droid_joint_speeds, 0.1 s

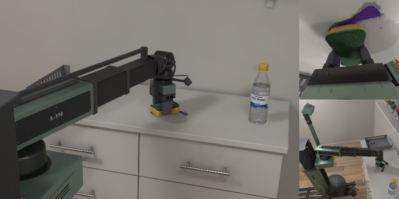R joints 16 151 150 -1 -90 27, 723 -195 18, 0 -1 -100, -68 -73 1, 50. Torso joints 610. Base. Camera -842 -580 646, 90 25 -35, 28 -96 2

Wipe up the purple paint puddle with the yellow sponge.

[-0.07, 0.011, 0.010, 0.00, 0.00, 0.07, 0.49, 0.010, 0.000, 0.000, 0.00]
